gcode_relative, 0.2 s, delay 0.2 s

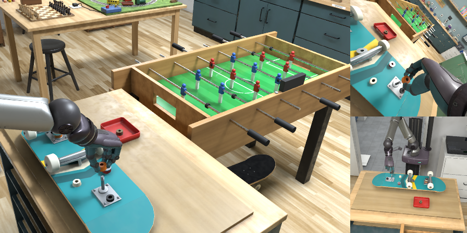R 499 -136 150, 0 0 -100, 95 30 0, 16, tips 14 31 125, 24 62 126, 5 61 125, -10 43 56, -22 42 51. Camera 196 -854 774, 51 69 -52, 82 -57 6

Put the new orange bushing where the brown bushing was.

G91 G1 X0.1 Y0.0 Z-7.8 A0.0 B0.0 C0.0 S1.2
